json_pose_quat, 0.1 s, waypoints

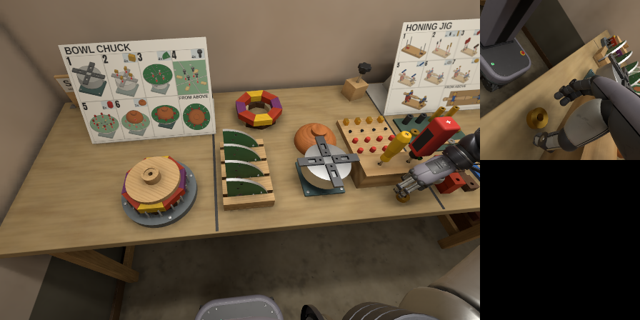R 370 -505 895, 0 0 -100, -13 99 0, 53, tips 13 7 104, 20 72 105, 6 72 105, -8 34 55. Base. Head -6 54. Camera 123 -10 1450, 58 -6 -81, -10 -100 0
{"arm": {"position": [0.370, -0.505, 0.895], "rotation": [0.002, -0.065, 0.998, -0.001], "gripper": 0.053, "thumb": [0.013, 0.007, 0.104], "index": [0.020, 0.072, 0.105], "middle": [0.006, 0.072, 0.105], "ring": [-0.008, 0.034, 0.055]}, "base": [0.000, 0.000, 0.000], "head": [-0.100, 0.949]}

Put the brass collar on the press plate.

{"arm": {"position": [0.368, -0.504, 0.885], "rotation": [-0.001, -0.065, 0.998, -0.001], "gripper": 0.043, "thumb": [0.013, 0.012, 0.104], "index": [0.020, 0.067, 0.105], "middle": [0.006, 0.067, 0.105]}, "head": [-0.085, 0.941]}
